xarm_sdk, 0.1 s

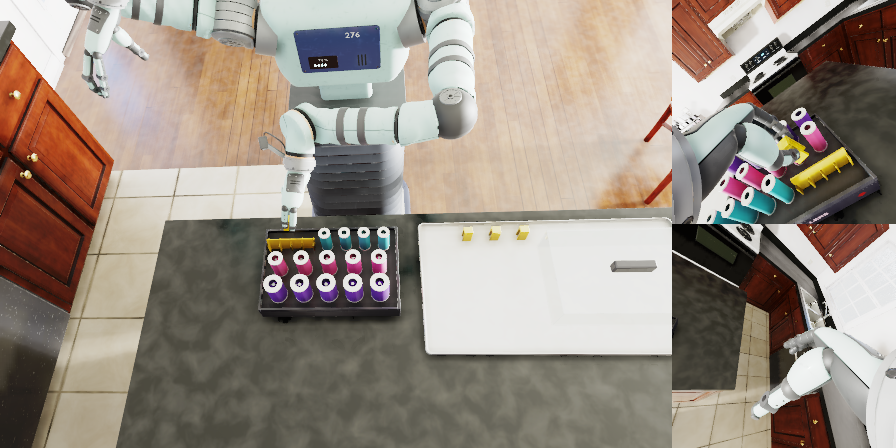R 327 -358 465, 0 0 -100, 83 -56 0, 81, tips 13 -10 103, 18 89 104, 3 90 105. L 461 -115 160, 20 -23 -95, -98 -5 -19, 13, tips 13 -27 104, 17 -52 105, 3 -53 105. Base. Camera 952 82 1046, -47 -9 -88, -2 100 -10
right.set_servo_cartesian([327.1, -358.3, 465.3, -179.9, -0.1, 55.7])
right.set_gripper_position(850)
right.move_thumb(12.6, -10.3, 103.3)
right.move_index(17.8, 89.0, 104.3)
right.move_middle(3.4, 89.6, 105.3)
left.set_servo_cartesian([460.5, -115.1, 159.5, -168.7, -13.5, -89.9])
left.set_gripper_position(133)
left.move_thumb(12.9, -27.2, 103.9)
left.move_index(17.0, -52.2, 105.0)
left.move_middle(3.2, -52.7, 104.9)
base.move(0.0, 0.0, 0.0)

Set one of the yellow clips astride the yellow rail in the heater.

right.set_servo_cartesian([327.3, -358.1, 465.4, -179.9, -0.1, 55.7])
left.set_servo_cartesian([464.0, -152.0, 150.9, -169.0, -15.0, -89.8])
left.set_gripper_position(0)
left.move_thumb(12.9, -38.3, 100.8)
left.move_index(16.8, -43.7, 102.4)
left.move_middle(3.4, -48.7, 103.6)
base.move(0.0, -0.1, 0.0)
